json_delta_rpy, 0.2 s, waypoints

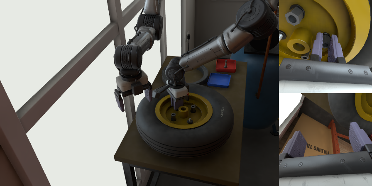R 523 -220 265, 0 0 -100, -70 71 0, 94. L 323 -120 110, 0 0 -100, -79 -62 0, 16. Camera 1198 94 837, -74 -32 -59, -33 94 -10

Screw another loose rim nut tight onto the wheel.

{"right": {"position": {"x": -0.4, "y": 0.3, "z": -0.3}, "rotation": {"roll": 0.0, "pitch": 0.1, "yaw": 0.0}}, "left": {"position": {"x": -0.9, "y": 0.5, "z": 0.0}, "rotation": {"roll": 0.0, "pitch": 0.0, "yaw": 1.4}, "grip": 0.33}}
